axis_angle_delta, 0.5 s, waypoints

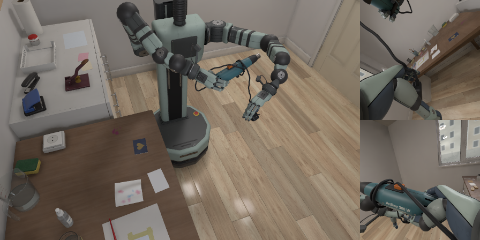R 556 21 373, -1 88 -48, 99 7 12, 21, tips 11 16 102, 18 54 105, 7 47 103, -10 46 100. L 605 154 189, 14 -26 -96, -40 87 -30, 81, tips 12 15 101, 18 -89 104, 3 -90 105, -11 -90 102. Camera 1254 -400 1025, -64 21 -74, 32 95 0

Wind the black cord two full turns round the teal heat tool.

right position: 0.0 -0.9 1.9; rotation: 0.44 0.50 0.74 0.7; gripper: 0.7; thumb: 1.0 5.7 -3.7; index: -0.1 -2.9 -1.7; middle: -0.3 -1.0 -0.7; ring: 0.1 -0.3 -0.1
left position: 0.6 -0.4 -1.5; rotation: 0.93 0.37 0.06 6.9; thumb: 0.1 -0.4 0.3; index: 0.0 0.0 0.0; middle: 0.0 0.0 0.0; ring: 0.0 0.0 0.0
